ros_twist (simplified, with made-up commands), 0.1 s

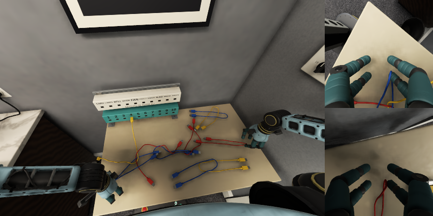R 326 -527 817, 0 -1 -100, -97 22 0, 30, tips 18 -23 131, 19 23 131, -19 23 131, -19 -23 131. L 231 186 814, -1 1 -100, 83 56 0, 30, tips 19 23 131, 19 -23 131, -19 -23 131, -19 28 131. Base. Camera 128 -14 1449, 63 -11 -77, -17 -99 0

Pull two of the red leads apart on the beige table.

right_twist: {linear: {x: 0.000, y: 0.000, z: 0.107}, angular: {x: 0.00, y: 0.00, z: 0.00}}
right_gripper: {position: 0.030}
right_thumb: {thumb_x: 0.000, thumb_y: 0.000, thumb_z: 0.000}
right_index: {index_x: 0.000, index_y: 0.000, index_z: 0.000}
right_middle: {middle_x: 0.000, middle_y: 0.000, middle_z: 0.000}
right_ring: {ring_x: 0.000, ring_y: 0.000, ring_z: 0.000}
left_twist: {linear: {x: -0.005, y: -0.001, z: 0.109}, angular: {x: 0.00, y: 0.00, z: 0.00}}
left_gripper: {position: 0.030}
left_thumb: {thumb_x: 0.000, thumb_y: 0.000, thumb_z: 0.000}
left_index: {index_x: 0.000, index_y: 0.000, index_z: 0.000}
left_middle: {middle_x: 0.000, middle_y: 0.000, middle_z: 0.000}
left_ring: {ring_x: 0.000, ring_y: -0.010, ring_z: 0.000}
cmd_vel: {linear: {x: 0.000, y: 0.000}, angular: {z: 0.00}}
